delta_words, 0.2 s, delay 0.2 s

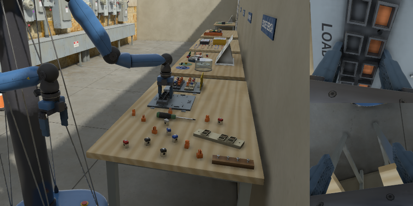R -393 465 975, 0 100 0, 40 0 92, 94. L 67 528 1567, 0 100 0, 97 0 -25, 57. Base. Camera 564, 0 34 94, 100 0 0

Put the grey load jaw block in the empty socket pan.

R right 0 L down 9 tipaway 0 close 10 B500500500
